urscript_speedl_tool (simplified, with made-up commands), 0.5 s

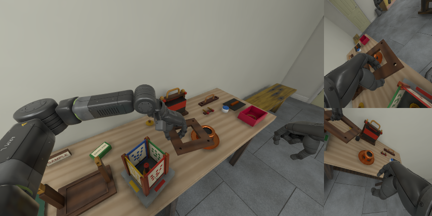R 411 358 244, 1 100 -1, -23 1 97, 25, tips 15 19 124, 15 75 125, 6 43 74, -10 40 66, -21 39 59. L 52 404 337, 0 100 0, -95 0 -31, 32, tips 15 -22 124, 23 -70 125, 6 -70 125, -10 -42 56, -22 -42 51. Base. Camera 660, 0 61 79, 100 0 0

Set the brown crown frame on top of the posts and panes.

right: speedl(in_tool([0.001, -0.002, -0.001, 0.00, 0.00, 0.00]), a=5)
right: rq_move(188)
right: set_thumb([0.000, 0.000, 0.000])
right: set_index([0.000, 0.000, 0.000])
right: set_middle([0.000, 0.000, 0.000])
right: set_ring([0.000, 0.000, 0.000])
right: set_little([0.000, 0.000, 0.000])
left: speedl(in_tool([0.001, 0.001, -0.001, 0.00, 0.00, 0.00]), a=5)
left: rq_move(208)
left: set_thumb([0.000, 0.000, 0.000])
left: set_index([0.000, 0.000, 0.000])
left: set_middle([0.000, 0.000, 0.000])
left: set_ring([0.000, 0.000, 0.000])
left: set_little([0.000, 0.000, 0.000])
set_base([-0.054, -0.038, 0.411])
